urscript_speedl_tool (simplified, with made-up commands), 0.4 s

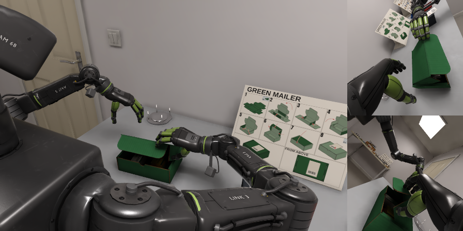R -33 531 679, -61 69 38, -70 -70 14, 60, tips 15 8 124, 22 81 125, 4 84 125, -12 77 122, -27 79 109. L -189 492 823, 3 100 4, -100 3 -6, 84, tips 15 3 125, 21 -96 126, 4 -96 125, -12 -97 122, -28 -97 106. Base. Camera 1488, -1 50 87, 100 1 0

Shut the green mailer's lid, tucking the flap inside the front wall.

right: speedl(in_tool([0.000, -0.001, -0.001, 0.00, 0.00, 0.00]), a=5)
right: rq_move(103)
right: set_thumb([0.000, 0.000, 0.000])
right: set_index([0.000, 0.000, 0.000])
right: set_middle([0.000, 0.000, 0.000])
right: set_ring([0.000, 0.000, 0.000])
right: set_little([0.000, 0.000, 0.000])
left: speedl(in_tool([0.010, -0.089, 0.045, -0.62, 0.18, -0.47]), a=5)
left: rq_move(31)
left: set_thumb([0.000, 0.000, 0.000])
left: set_index([0.000, 0.000, 0.000])
left: set_middle([0.000, 0.000, 0.000])
left: set_ring([0.000, 0.000, 0.000])
left: set_little([0.000, 0.000, 0.000])
set_base([0.000, 0.000, 0.000])
